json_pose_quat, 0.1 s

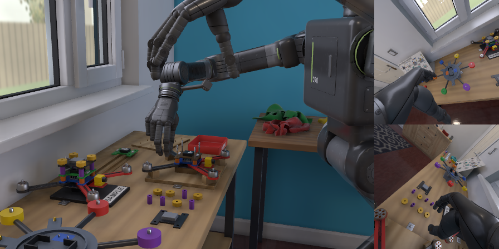R 478 -50 880, 1 0 -100, 34 94 1, 39, tips 15 20 125, 24 74 126, 6 73 125, -10 40 66, -22 39 60. L 449 386 1136, 0 0 -100, -100 0 0, 96, tips 15 12 123, 21 -106 124, 4 -106 125, -13 -107 122, -28 -104 102. Camera 509 978 1194, -8 -97 -23, -100 8 2
{"right": {"position": [0.478, -0.050, 0.880], "rotation": [0.003, 0.172, 0.985, 0.002], "gripper": 0.039, "thumb": [0.015, 0.020, 0.125], "index": [0.024, 0.074, 0.126], "middle": [0.006, 0.073, 0.125], "ring": [-0.010, 0.040, 0.066], "little": [-0.022, 0.039, 0.060]}, "left": {"position": [0.449, 0.386, 1.136], "rotation": [0.001, 0.707, -0.707, 0.000], "gripper": 0.096, "thumb": [0.015, 0.012, 0.123], "index": [0.021, -0.106, 0.124], "middle": [0.004, -0.106, 0.125], "ring": [-0.013, -0.107, 0.122], "little": [-0.028, -0.104, 0.102]}}

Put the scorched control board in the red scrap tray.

{"right": {"position": [0.446, -0.108, 0.890], "rotation": [-0.002, 0.171, 0.985, 0.001], "ring": [-0.010, 0.040, 0.065], "little": [-0.021, 0.039, 0.059]}}
